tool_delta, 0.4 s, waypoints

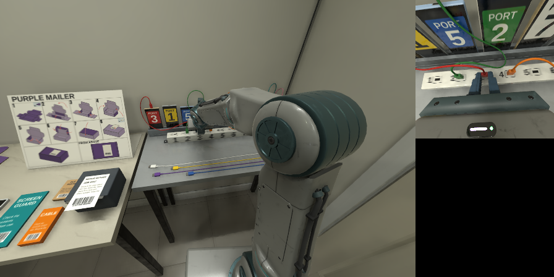R -44 401 589, -11 76 64, 99 1 16, 15. Head -2 38. Camera 464, 0 61 79, 100 0 0

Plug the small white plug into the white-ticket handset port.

R498500498500499500516
